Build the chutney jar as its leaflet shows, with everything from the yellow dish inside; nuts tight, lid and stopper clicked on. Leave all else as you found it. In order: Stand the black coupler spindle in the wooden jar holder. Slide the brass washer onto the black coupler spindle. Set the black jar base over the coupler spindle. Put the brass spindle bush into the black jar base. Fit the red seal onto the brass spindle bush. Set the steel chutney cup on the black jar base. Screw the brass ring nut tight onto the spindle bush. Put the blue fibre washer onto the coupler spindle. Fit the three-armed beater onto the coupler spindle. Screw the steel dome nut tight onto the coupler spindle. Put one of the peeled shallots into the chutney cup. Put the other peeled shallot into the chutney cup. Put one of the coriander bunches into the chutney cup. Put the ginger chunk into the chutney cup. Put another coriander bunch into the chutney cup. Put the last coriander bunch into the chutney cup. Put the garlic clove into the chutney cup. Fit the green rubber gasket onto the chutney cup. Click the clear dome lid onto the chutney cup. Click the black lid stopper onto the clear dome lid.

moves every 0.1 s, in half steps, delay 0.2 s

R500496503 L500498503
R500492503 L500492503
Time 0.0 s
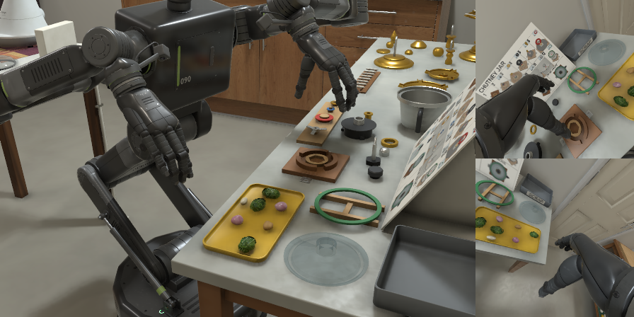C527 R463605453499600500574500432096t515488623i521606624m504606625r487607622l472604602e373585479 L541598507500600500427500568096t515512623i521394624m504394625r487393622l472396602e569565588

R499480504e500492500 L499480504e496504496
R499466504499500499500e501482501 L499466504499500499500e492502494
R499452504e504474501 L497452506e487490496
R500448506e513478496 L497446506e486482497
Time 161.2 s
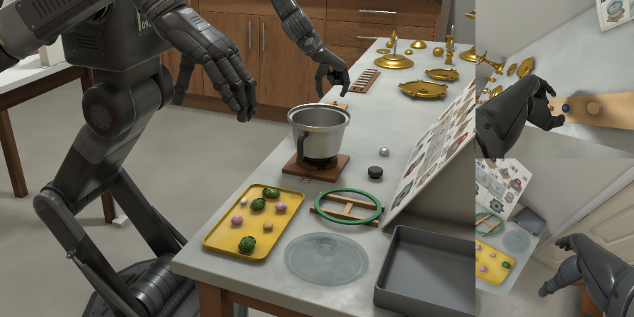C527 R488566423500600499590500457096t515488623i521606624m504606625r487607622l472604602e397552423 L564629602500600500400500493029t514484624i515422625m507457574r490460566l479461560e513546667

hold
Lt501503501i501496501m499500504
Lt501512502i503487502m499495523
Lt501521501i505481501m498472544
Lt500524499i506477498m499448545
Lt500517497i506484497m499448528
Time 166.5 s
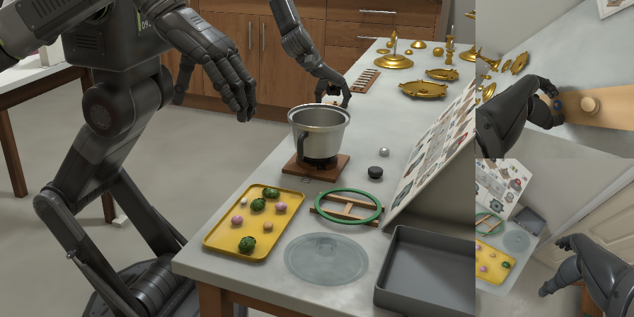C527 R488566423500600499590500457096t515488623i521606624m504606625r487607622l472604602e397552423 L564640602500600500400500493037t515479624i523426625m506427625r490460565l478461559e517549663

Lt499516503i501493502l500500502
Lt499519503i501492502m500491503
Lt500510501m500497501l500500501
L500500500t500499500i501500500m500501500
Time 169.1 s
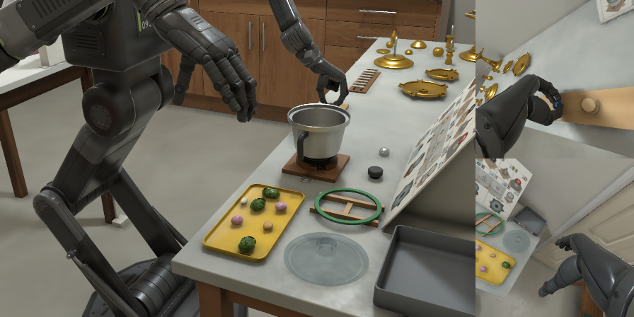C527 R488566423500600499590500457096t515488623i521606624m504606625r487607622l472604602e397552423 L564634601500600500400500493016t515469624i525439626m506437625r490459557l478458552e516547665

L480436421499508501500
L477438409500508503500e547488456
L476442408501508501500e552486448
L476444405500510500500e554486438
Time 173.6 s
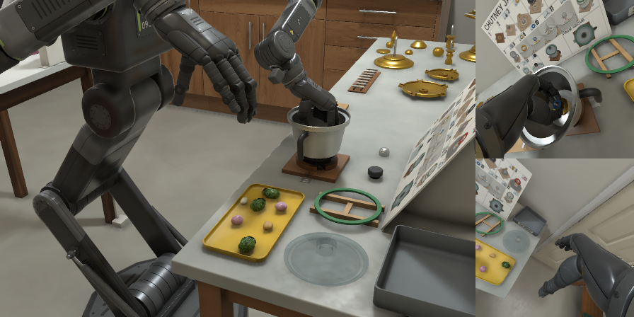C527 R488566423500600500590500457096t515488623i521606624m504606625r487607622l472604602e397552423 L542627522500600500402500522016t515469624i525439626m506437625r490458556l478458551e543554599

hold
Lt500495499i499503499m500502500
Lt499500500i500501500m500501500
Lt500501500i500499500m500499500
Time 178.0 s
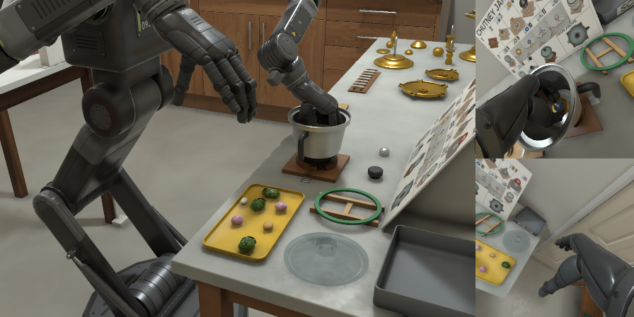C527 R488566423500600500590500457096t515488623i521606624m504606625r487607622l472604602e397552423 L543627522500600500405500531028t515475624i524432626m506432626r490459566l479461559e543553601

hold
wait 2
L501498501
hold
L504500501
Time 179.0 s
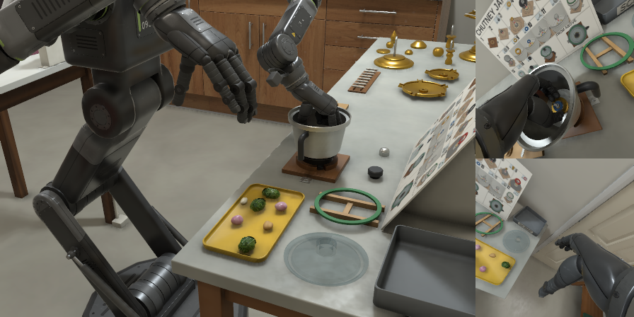C527 R488566423500600500590500457096t515488623i521606624m504606625r487607622l472604602e397552423 L543628521500600500405500531028t515475624i524432626m506432625r490459566l479461559e543554601

hold
L499498501m500499500
L496498504
hold
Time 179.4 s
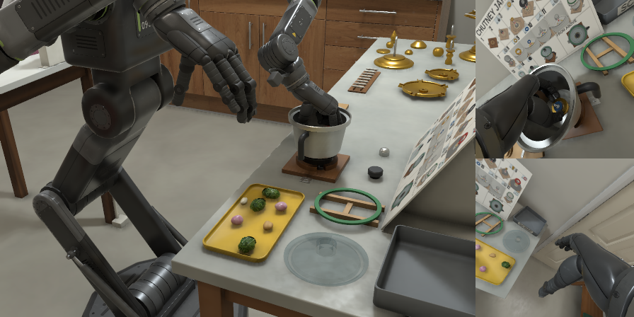C527 R488566423500600499590500457096t515488623i521606624m504606625r487607622l472604602e397552423 L543628521500600500405500531027t515475624i524432626m506433626r490459566l479461559e543554601

L497498503
hold
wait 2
L500484503
L499464504500502500500
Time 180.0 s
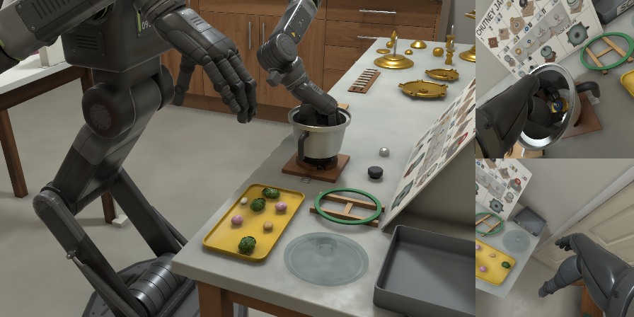C527 R488566423500600500590500457096t515488623i521606624m504606625r487607622l472604602e397552423 L543628522500600500405500531028t515475624i524432626m506432625r490459566l479461559e543554601

L499434507499510499500e506456520
L500412514500520500500e506436537
L503402531500526500500
L504406549500526500500
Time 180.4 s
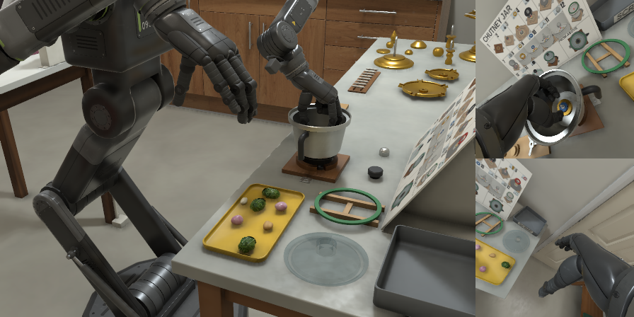C527 R488566423500600500590500457096t515488623i521606624m504606625r487607622l472604602e397552423 L543619522500600500406500535028t515475624i524432626m506432625r490459566l479461559e544550603

L504430575500526500500
L506456593500526500500
L507492606499528501500e456492634
L508520607499528501500
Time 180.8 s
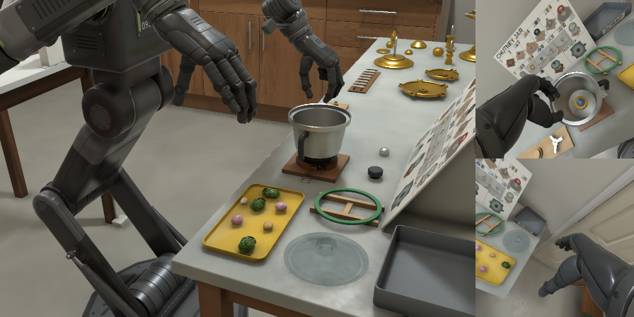C527 R488566423500600500590500457096t515488623i521606624m504606625r487607622l472604602e397552423 L544602536501600500416501554028t515475624i524432626m506432625r490459566l479461559e541537625

L508544602500526500500
L507562595501526501500
L507572581500526500500
L506578565500526500500
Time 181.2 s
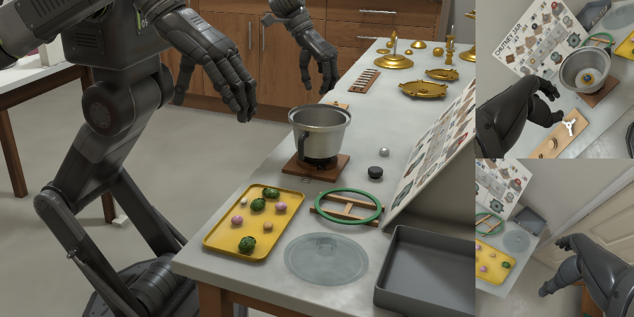C527 R488566423500600500590500457096t515488623i521606624m504606625r487607622l472604602e396551423 L545609556500600500427500569028t515475624i524432626m506432625r490459566l479461559e529540650

L503576545500522500500
L503566528500518500500
L501548513
L501530504500504500500
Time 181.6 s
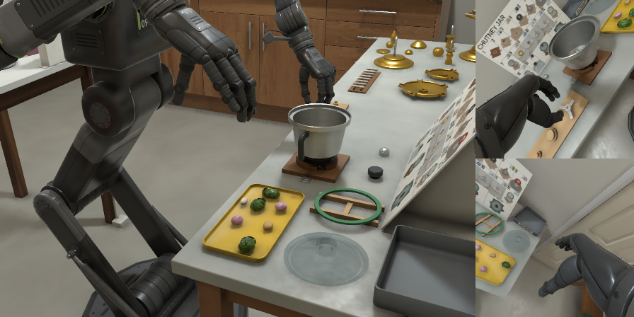C527 R488566423500600499590500457096t515488623i521606624m504606625r487607622l472604602e396551423 L546624566500600500439500579028t515475624i524432626m506432625r490459566l479461559e523545658

L500512500
hold
hold
L500498500
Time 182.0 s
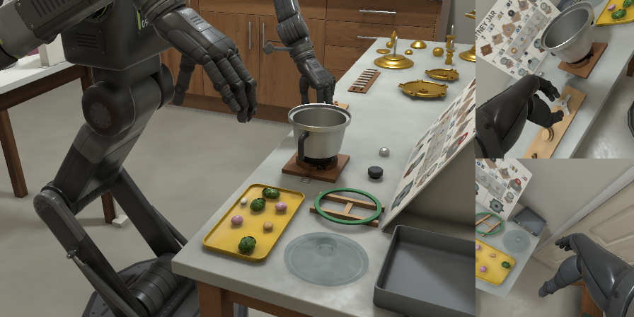C527 R488566423500600499590500457096t515488623i521606624m504606625r487607622l472604602e396551423 L546628567500600500441500580028t515475624i524432626m506432625r490459566l479461559e523546658

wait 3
L501500499
hold
hold
L500498500
hold
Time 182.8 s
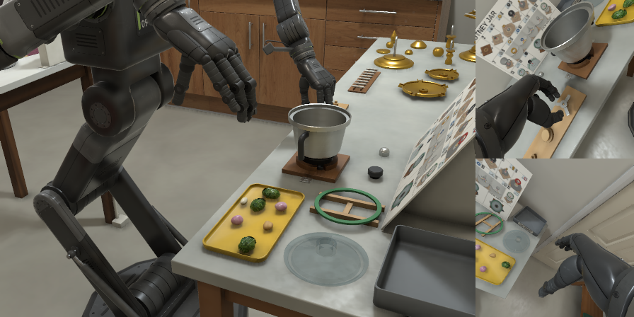C527 R488566423500600499590500457096t515488623i521606624m504606625r487607622l472604602e396551423 L546628566500600500441500580028t515475624i524432626m506432625r490459566l479461559e523546657

hold
Lt500501501i500498500m500501499
Lt500509502i499489502m499509494
Lt500522502i497476501m499519478
Lt500531499i495470499m500523460
Lt500529497i495474496m500514459
Li497485497m500503474
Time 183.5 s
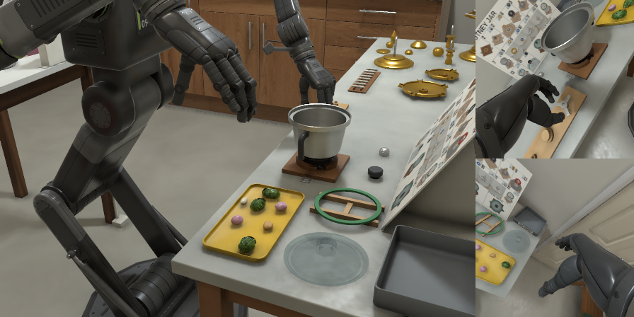C527 R488566423500600499590500457096t515488623i521606624m504606625r487607622l472604602e396551423 L546628566500600500441500580042t515488626i522415628m506447611r490459566l479461559e523546657

Li496493498m501501490
Lm501501495
Lm501501497
L500504500t500490502i499505502m500500498
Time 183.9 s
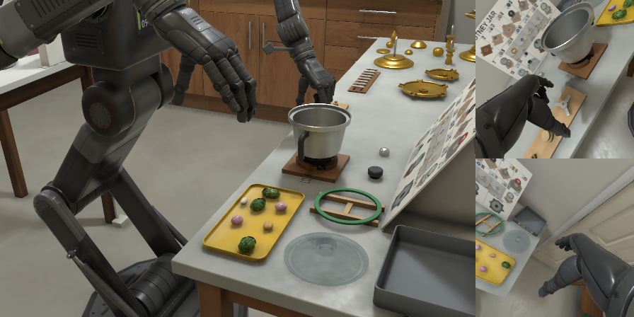C527 R488566423500600499590500457096t515488623i521606624m504606625r487607622l472604602e396551423 L546628566500600500441500580072t515512623i517394624m506456577r490459566l479461559e523546657

L500512500t500484502i500511502
L500522500500502500500t500485501i500511502
L500532500t500490499i500512500e511508486
L500536500t500492499i500511499
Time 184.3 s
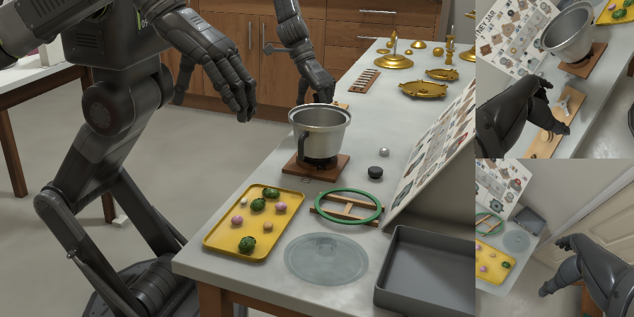C527 R488566423500600499590500457096t515488623i521606624m504606625r487607622l472604602e396551423 L546629566500600500441500580061t515504625i515399625m506457574r490459566l479461559e524547657

L500532500t500495500i500510500
L500526500t500494500i500501500
L500518500t500490500i500505501m500500498r500500499l500500499
L501510501t500499500i500502500m500500499r500501500l500500501
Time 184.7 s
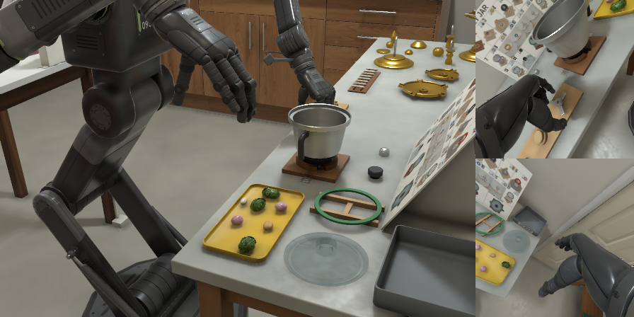C527 R488566423500600499590500457096t515488623i521606624m504606625r487607622l472604602e397552423 L546637566500600500441500581040t515491624i515415625m506457574r490459566l479461559e526550654

L501502501t500497500i500507500m500500499r500500499l500500499
Lt500503500i500500499m500500501r500500501l500500501
Lt500502500
Li500498500
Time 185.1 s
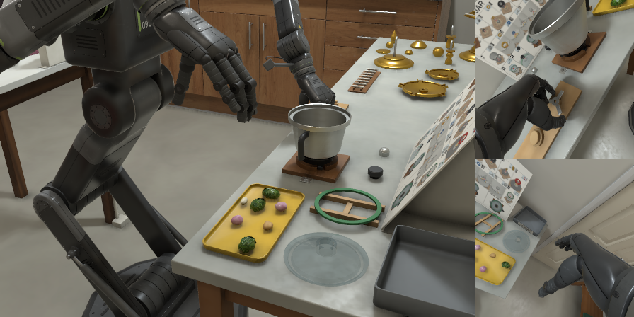C527 R488566423500600499590500457096t515488623i521606624m504606625r487607622l472604602e397552423 L547639566500600500441500581033t515486624i515420626m506457573r490460565l478461559e526551654

Lt500498500i500503500
Lt500491500i500510500
Lt500488500i500512500
Lt500489500i500511500
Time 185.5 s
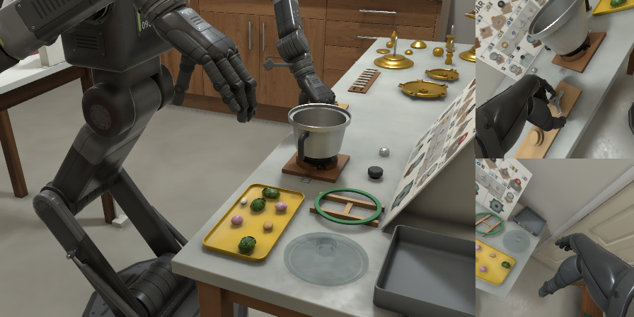C527 R488566423500600499590500457096t515488623i521606624m504606625r487607622l472604602e397552423 L546639566500600500441500581032t515486624i515421625m506457574r490460566l478461560e526551654

Lt500498500i500502500r500500499l501500499
Lt501494498i501507498m500500497r500500497l501500498
Lt501488497i501512497l501500497
Lm500500497r500500497
Lt501485498i501513498m500500497r500500497l501500497
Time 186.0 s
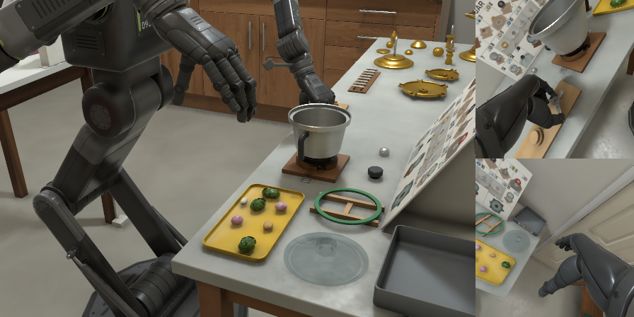C527 R488566423500600499590500457096t515488623i521606624m504606625r487607622l472604602e397552423 L546639566500600500441500581023t515480624i515428625m506456573r490460565l479461558e526551654

Lm500500497r500500497
Lm500500497r500500497l500500498
Li502514497m500500497r500500497l500500498
hold
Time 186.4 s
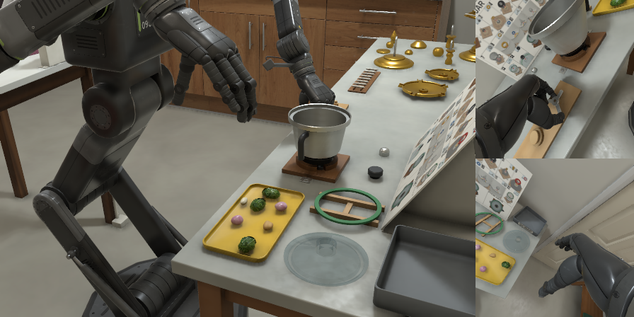C527 R488566423500600499590500457096t515488623i521606624m504606625r487607622l472604602e397552423 L546639566500600500441500581022t515479624i515428625m506456569r490460561l479461555e526551654

Lm500500497r500499497l500499498
L500490500
L500476500
L500450500m500499498r499499499l500499499
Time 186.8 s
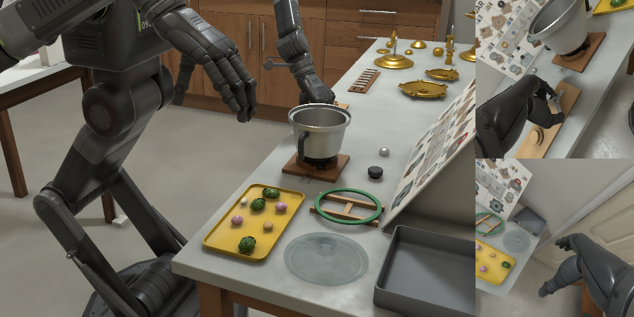C527 R488566423500600499590500457096t515488623i521606624m504606625r487607622l472604602e397552423 L546639566500600500441500581022t515479625i515428625m506456566r490460559l479461553e526551654

L501420501
L499400493
L497394480t500486497m500499499r500499499l500499499
L494404458e517462480
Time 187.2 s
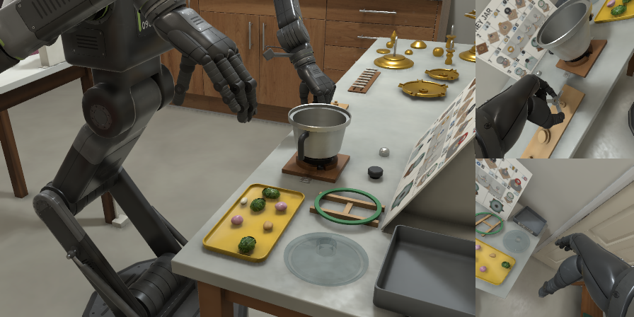C527 R488566423500600499590500457096t515488623i521606624m504606625r487607622l472604602e397552423 L547627566501600500441501581023t515479625i515428625m506455563r490458557l478459552e523545658

L492414432
L490430411
L489442398
L489462393
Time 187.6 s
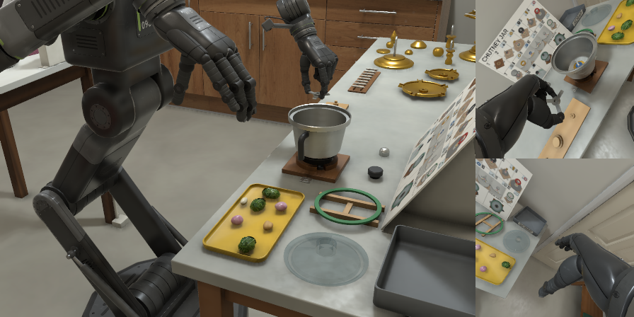C527 R488566423500600499590500457096t515488623i521606624m504606625r487607622l472604602e397552423 L545608556500600500441501581023t514479624i515428625m506455563r490458556l478458551e529538650

L486480390e554484384
L487510400e542498387
L489540415e533516402
L493564445
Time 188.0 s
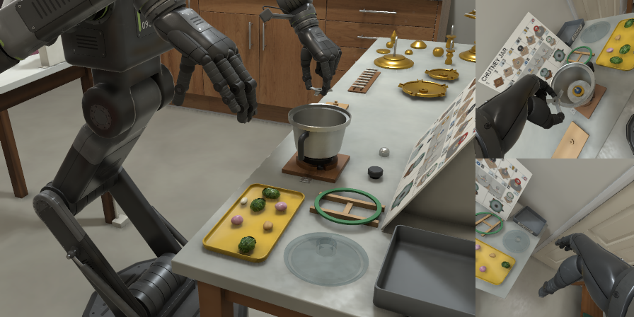C527 R488566423500600499590500457096t515488623i521606624m504606625r487607622l472604602e397552423 L543602534500600500441500581023t514479624i515428625m506455563r490458556l478458551e540534628

L496568473
L499558493
L499540501
L499522501
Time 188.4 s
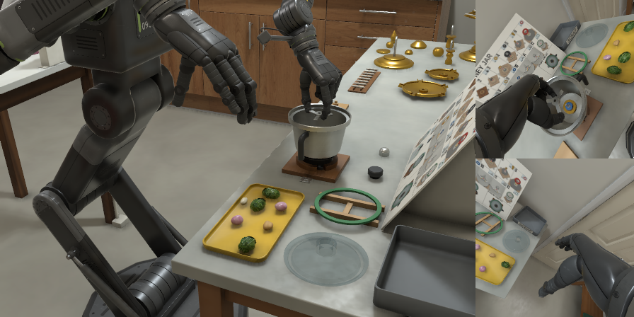C527 R488566422500600500590500457096t515488623i521606624m504606625r487607622l472604602e397552423 L541614524500600500441500581023t514479624i515428625m506455563r490458556l478458551e543542618

hold
hold
L500498503
Lt502486497r500499500
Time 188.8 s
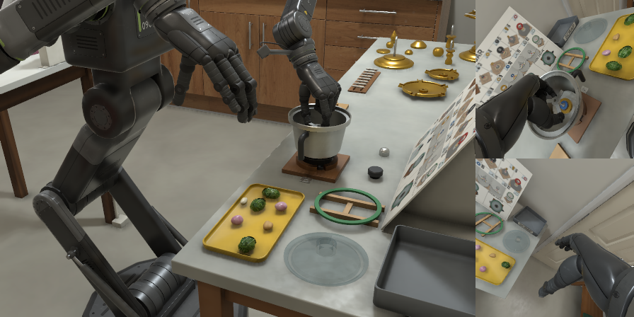C527 R488566423500600499590500457096t515488623i521606624m504606625r487607622l472604602e397552423 L541619523500600500441500581023t514479624i515428625m506455563r490458556l478458551e543545617

hold
hold
hold
L500498503
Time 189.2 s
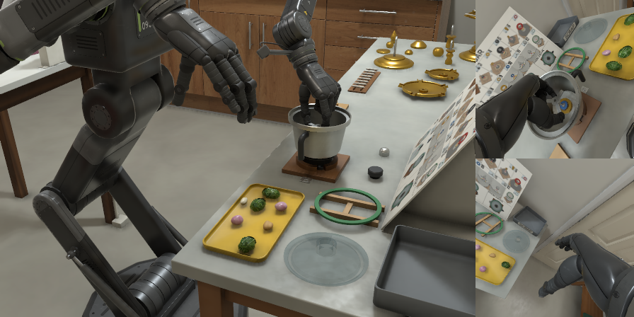C527 R488566423500600500590500457096t515488623i521606624m504606625r487607622l472604602e397552423 L541619523500600500441500581023t515479624i515428625m506455563r490457556l478458551e543545617

hold
L500498506
hold
hold
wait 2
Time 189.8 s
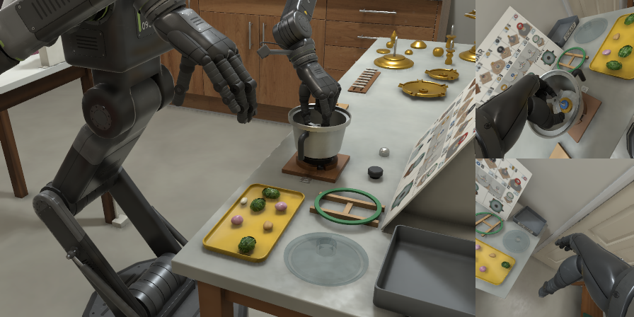C527 R488566423500600500590500457096t515488623i521606624m504606625r487607622l472604602e397552423 L541619524500600500441500581023t515479624i515428625m506455563r490457556l478458551e543545618

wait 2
L499502501
L499506501
L499514501
L500518503
L500522503
L500520503
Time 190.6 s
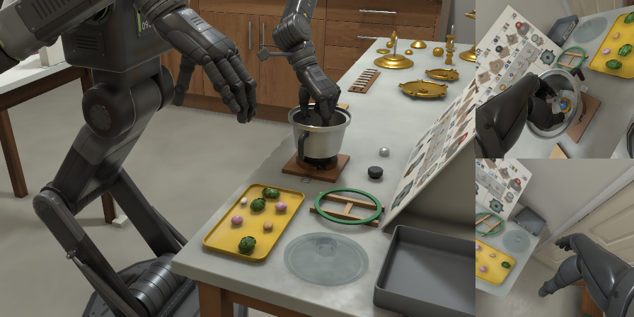C527 R488566423500600500590500457096t515488623i521606624m504606625r487607622l472604602e397552423 L541621524500600500441500581023t515479624i515428625m506455563r490457556l478458551e543547617

L499518504
L499516504
L500512503
L501508501e500500494
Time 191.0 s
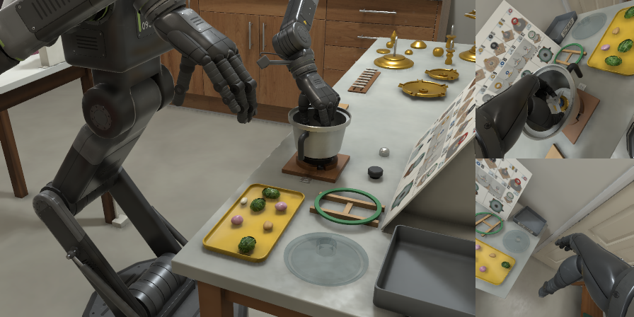C527 R488566423500600500590500457096t515488623i521606624m504606625r487607622l472604602e397552423 L541625524500600500441500581023t515479624i515428625m506455563r490457556l478458551e543549617

hold
hold
hold
hold
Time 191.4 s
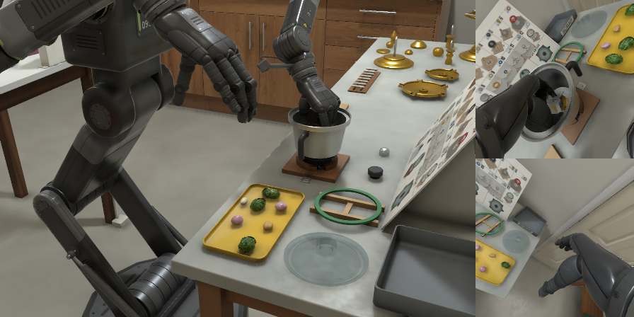C527 R488566423500600500590500457096t515488623i521606624m504606625r487607622l472604602e396552423 L541627524500600500441500581023t515479624i515428625m506455563r490457556l478458551e543549616

hold
Lt500490498i501510498
Lt500497499i500504499
Lt500501500i500499500
Lt500501500i500499500
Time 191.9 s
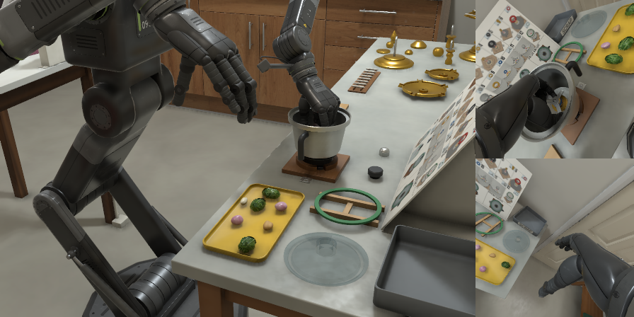C527 R488566423500600500590500457096t515488623i521606624m504606625r487607622l472604602e396552423 L541627524500600500441500581024t515480624i515428625m506455563r490457556l478458551e543549616

Lt500502500i500498500
Lt500502500i500498500
Li500498500
Lt500502500
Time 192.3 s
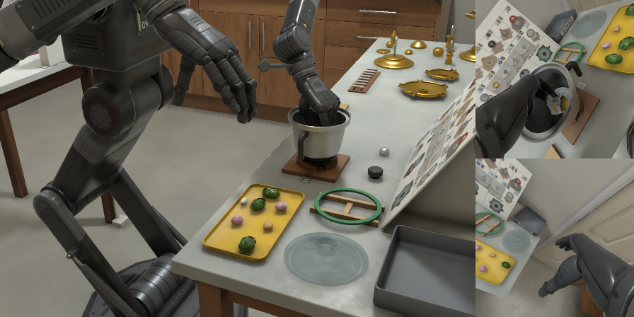C527 R488566423500600500590500457096t515488623i521606624m504606625r487607622l472604602e396552423 L541627524500600500441500581026t515481624i515426625m506455563r490457556l478458551e543549616

hold
L499498501
L500498500
Lt501501500
Lm500500501r500500501l500500501
Lt500499500m500501505r500503503l500502504
Lm500502507r500503504l500501503
Lm500502507r500500505l501502505
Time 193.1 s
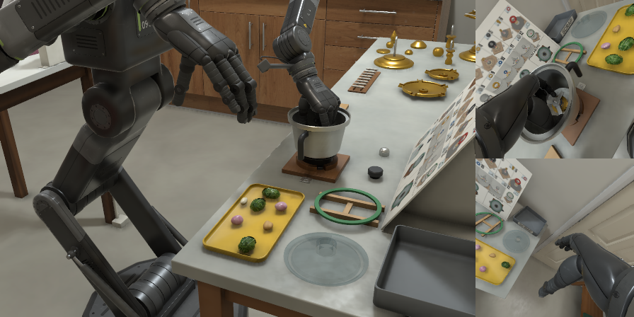C527 R488566423500600500590500457096t515488623i521606624m504606625r487607622l472604602e396552423 L541627523500600500441500581029t516484624i515424625m506455563r490457557l478458551e543549616

Lm500500506r500500504l500500503
Lm500500504l500500503
L500490503r500500502l500500502
L500476503r500500502
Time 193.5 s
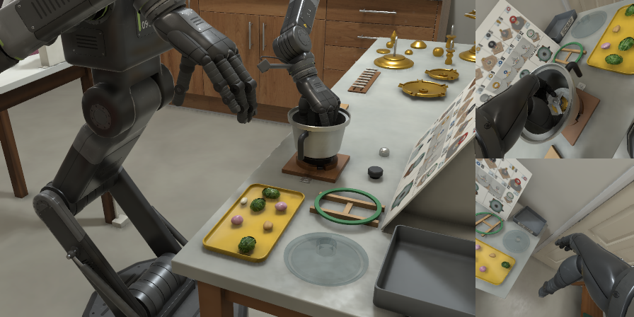C527 R488566423500600500590500457096t515488623i521606624m504606625r487607622l472604602e396552423 L541627523500600500441500581027t515483624i515424625m506456572r490459562l478460556e543549616

L503448503500494500500m500500501r500500502
L506418503500486500500l501500501
L520400506500480500500r500500502e500442506
L538402513500478500500r500501501e497438511
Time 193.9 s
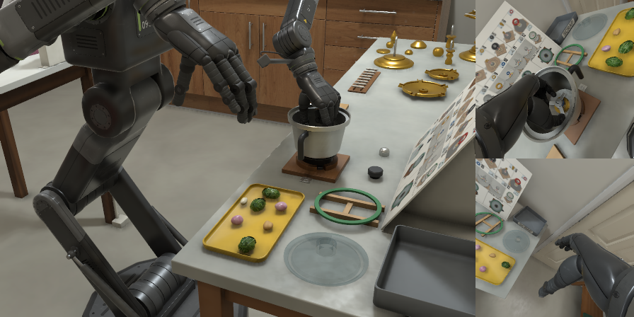C527 R488566423500600500590500457096t515488623i521606624m504606625r487607622l472604602e396552423 L542620523500600500439500579027t515483624i515424625m506457573r490459564l478460558e543545617

L562420520500476500500l500501501
L585452525501476501500
L600488530501476501500
L606520530500474500500
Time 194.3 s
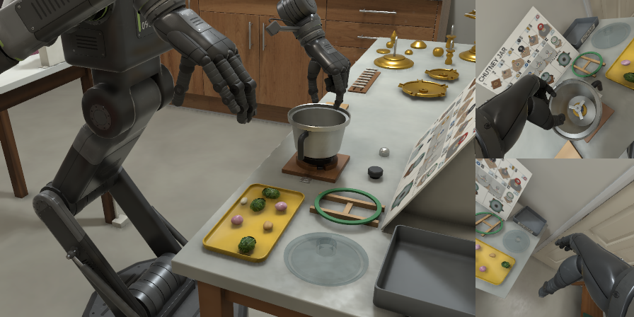C527 R488566423500600500590500457096t515488623i521606624m504606625r487607622l472604602e397552423 L551602526500600500427500569027t515483624i515424625m506457574r490460566l479461559e542535621

L599546528500474500500e501522501
L595562527499474499500e503528492
L583574524499474499500e504536482
L569584521500476500500
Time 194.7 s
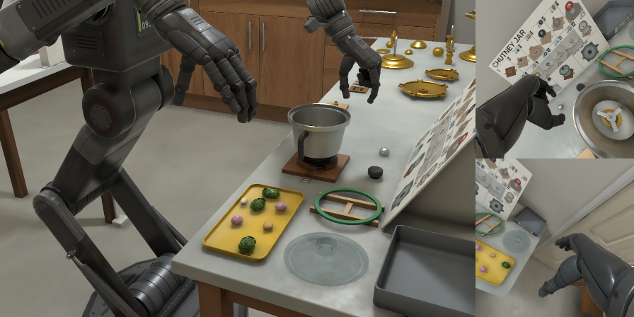C527 R488566423500600499590500457096t515488623i521606624m504606625r487607622l472604602e397552423 L572607531499600500416499555027t515483624i515424625m506457574r490460566l478461560e542539621

L552586516500478500500
L534576511500482497500
L517558506500486497500
L504540504
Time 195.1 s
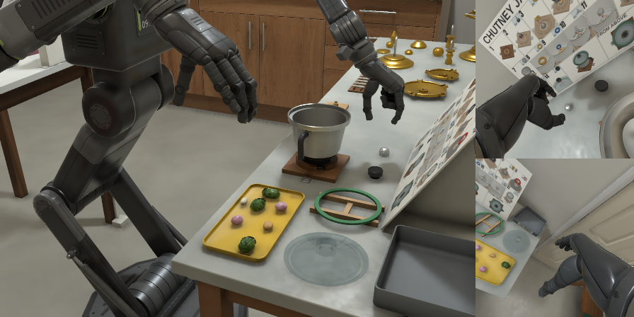C527 R488566423500600499590500457096t515488623i521606624m504606625r487607622l472604602e396552423 L585624535499600500408499540027t515483624i515424625m506457574r490460566l478461560e543548616

L499520501499496499500
L499508501
hold
hold
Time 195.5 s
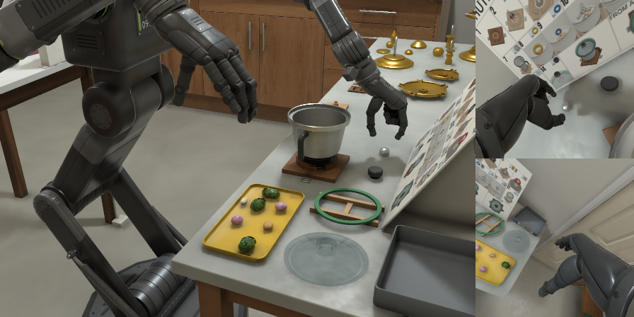C527 R488566423500600500590500457096t515488623i521606624m504606625r487607622l472604602e396551423 L587631535500600500406500535027t515483624i515424625m506457574r490460566l478461560e543552614

hold
Lt500501500i500498500m500500501
Lt500507501i501491501m499499512
Lt500517501i504481501m499487534
Lt500525499i506478500m499456547
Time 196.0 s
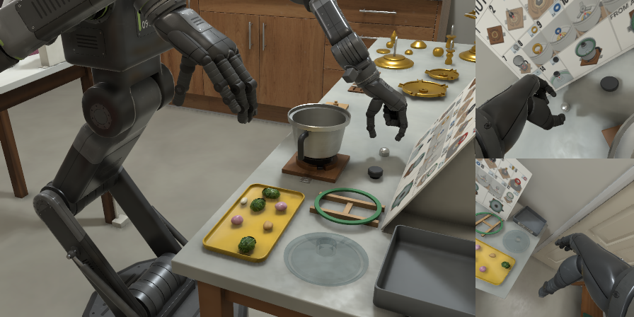C527 R488566423500600500590500457096t515488623i521606624m504606625r487607622l472604602e396552423 L587632535500600500406500535030t515484625i515421626m506457577r490460566l478461560e543552614

Lt500523498i505483499m500442539
Li505488498m501456518
Lm501475502
Lm501489499
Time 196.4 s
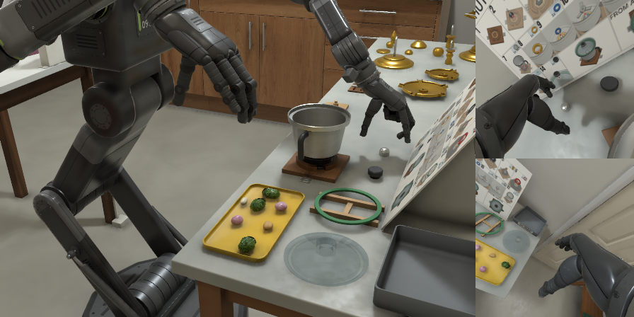C527 R488566423500600500590500457096t515488623i521606624m504606625r487607622l472604602e396552423 L587632535500600500406500535095t515511623i522397625m505404626r490460566l478461560e543552614

hold
hold
hold
hold
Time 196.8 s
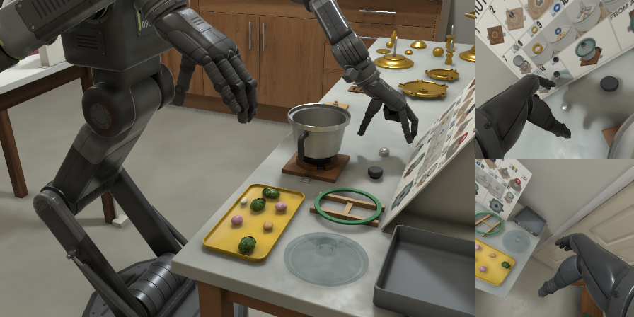C527 R488566423500600500590500457096t515488623i521606624m504606625r487607622l472604602e396552423 L587632535500600500406500535096t515512623i523396625m506393625r490460566l478461560e543552614

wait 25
L499504501t500492502i500503501m500504500
L499510501t500487502i500509501m500509500
L499518501t500485501i500511500m500512500e501504493
L499524501t500489500m500512500
L499526501t500491499i500503498m500512500
L499526501t500489500i500505499m500512500
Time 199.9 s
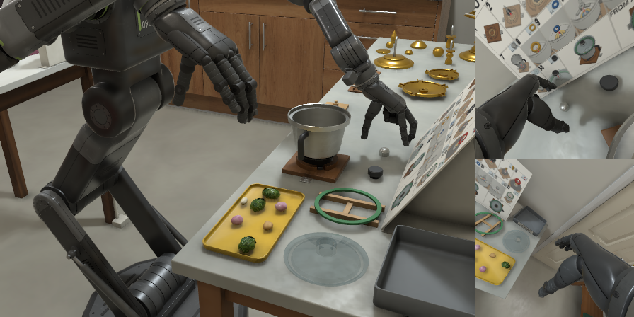C527 R488566423500600499590500457096t515488623i521606624m504606625r487607622l472604602e397552423 L586635535500600500406500535078t515498625i523407627m506404625r490460566l478461560e543553613

L499524501t500487500i500511500m500512500
L499522501t500489500i500512500m500512500
L500514503t500497500i500512500m500505500
L500508503t500498500i500505500m500505500
